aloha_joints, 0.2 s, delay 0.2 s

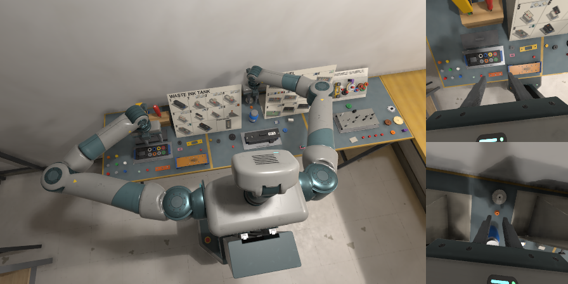R joints 81 29 -101 78 -99 78 -129, 692 -221 92, 0 -10 -99, 0 -99 10, 32. L joints 89 73 -87 131 -89 91 -121, 436 372 261, 1 0 -100, 2 -100 0, 62. Torso joints 848. Base. Camera -25 138 1265, 38 -5 -92, -16 -99 -1
[1.555, 1.280, -1.523, 2.295, -1.560, 1.591, -2.107, 0.48, 1.420, 0.513, -1.759, 1.358, -1.720, 1.361, -2.255, 0.25, 0.848, 0.000, 0.000, 0.000]

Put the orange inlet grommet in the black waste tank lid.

[1.555, 1.280, -1.523, 2.295, -1.560, 1.591, -2.107, 0.48, 1.346, 0.487, -1.775, 1.277, -1.755, 1.291, -2.289, 0.25, 0.848, 0.000, 0.000, 0.000]
